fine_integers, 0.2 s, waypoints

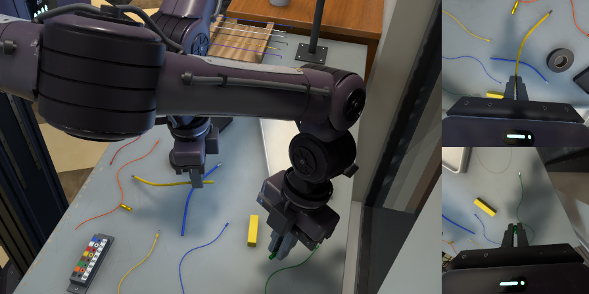R 532 -139 76, -15 -12 -98, 84 -55 -6, 7. L 363 -38 75, 7 0 -100, -24 97 -2, 4. Base. Camera 545 -538 699, -19 67 -71, 96 27 0
53190,-13864,7639,27185,14796,-2888,673,36292,-3764,7500,-3716,30468,-161,374,0,0,0

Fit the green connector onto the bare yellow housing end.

50225,-10412,10344,29070,14314,-3832,42,35785,-5145,11133,-5032,29920,-1497,26,-7,8,-3
